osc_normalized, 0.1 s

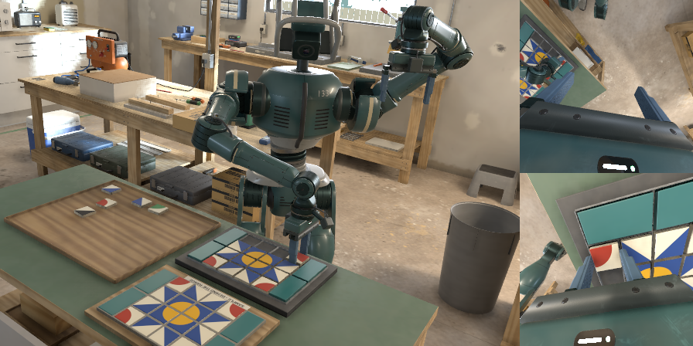R 485 -25 38, 0 0 -100, 79 -61 0, 47. L 349 242 458, 1 0 -100, 0 100 0, 110. Base. Camera 1681 -238 750, -93 7 -37, 5 100 7

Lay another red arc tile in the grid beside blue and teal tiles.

[-0.003, 0.002, -0.001, 0.000, 0.000, 0.000, 0.23, 0.000, 0.000, 0.000, 0.000, 0.000, 0.000, -1.00, 0.000, 0.000, 0.000]
